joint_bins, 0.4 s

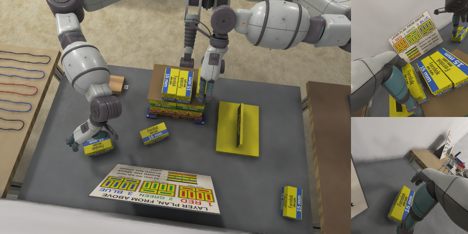R joints 132 57 -106 90 58 -89 104, 829 -490 95, 0 0 -100, 37 -93 0, 119, tips 22 -23 146, 30 139 148, 6 139 149. L joints 140 31 -90 128 68 -90 93, 603 -41 249, 0 0 -100, -100 7 0, 119, tips 21 18 150, 30 -132 153, 6 -120 155. Torso joints 316. Camera 1075 -135 1037, -38 -2 -93, -6 100 1

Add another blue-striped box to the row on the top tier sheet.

121 126 122 126 124 138 136 255 128 128 128 128 128 128 128 128 128 125 121 120 128 117 131 136 233 128 128 128 128 128 128 128 128 128 127
